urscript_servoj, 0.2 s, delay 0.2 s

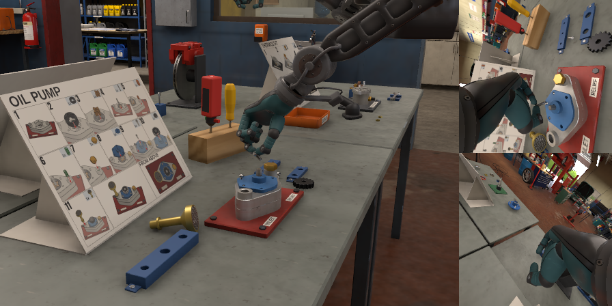R joints -1 72 28 126 72 -89 25, 441 -417 388, 1 0 -100, 100 2 1, 13, tips 17 27 107, 17 67 108, 6 43 74, -10 41 66. L joints 38 103 -75 117 81 -13 -46, 407 491 118, 33 36 -87, -58 81 11, 0, tips 19 -35 107, 19 -56 108, 6 -43 68, -10 -41 61. Torso joints 429. Base. Camera 397 1468 417, 6 -96 -29, -100 -6 1
servoj([-0.0165, 1.2515, 0.4917, 2.1990, 1.2574, -1.5556, 0.4375]) # right
rq_move(222) # right
set_thumb([0.017, 0.027, 0.107]) # right
set_index([0.017, 0.067, 0.108]) # right
set_middle([0.006, 0.043, 0.074]) # right
set_ring([-0.010, 0.041, 0.066]) # right
servoj([0.6634, 1.7938, -1.3127, 2.0415, 1.4082, -0.2255, -0.8015]) # left
rq_move(255) # left
set_thumb([0.019, -0.035, 0.107]) # left
set_index([0.019, -0.056, 0.108]) # left
set_middle([0.006, -0.043, 0.068]) # left
set_ring([-0.010, -0.041, 0.061]) # left
set_torso([0.429])
set_base([0.000, 0.000, 0.0000])

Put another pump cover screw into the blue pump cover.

servoj([1.0498, 1.8224, -1.7141, 2.0882, 0.5781, -0.2208, -0.0327]) # left
set_thumb([0.018, -0.037, 0.106]) # left
set_index([0.019, -0.053, 0.107]) # left
set_middle([0.006, -0.043, 0.069]) # left
set_ring([-0.010, -0.042, 0.061]) # left
